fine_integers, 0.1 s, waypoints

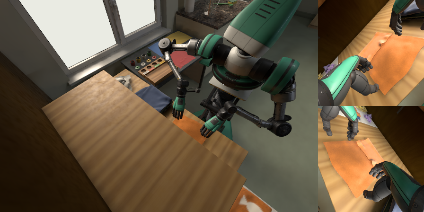R 392 -166 73, 1 -1 -100, 88 47 1, 52, tips 15 13 124, 21 80 125, 4 80 125, -12 81 122, -27 83 109. L 389 40 70, 3 -1 -100, -95 30 -4, 52, tips 15 -14 124, 21 -80 125, 4 -81 125, -12 -81 121, -28 -83 109. Base. Camera 879 112 949, -41 -41 -81, -65 76 -6
39201,-16621,7273,16129,26742,-49,5191,1499,1323,12414,2079,7981,12514,419,8048,12497,-1238,8071,12190,-2741,8277,10911,38901,3982,7050,-18441,25200,-475,5162,1526,-1367,12418,2085,-7994,12524,380,-8064,12509,-1242,-8058,12149,-2762,-8269,10949,0,0,0

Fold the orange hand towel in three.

38787,-16210,6448,17508,26193,-69,5197,1505,1324,12415,2077,7999,12515,422,8053,12493,-1236,8090,12192,-2748,8252,10903,38604,3832,6493,-18493,25379,-109,5191,1537,-1345,12418,2081,-8040,12525,384,-8068,12505,-1239,-8074,12151,-2757,-8286,10947,2,-45,-5
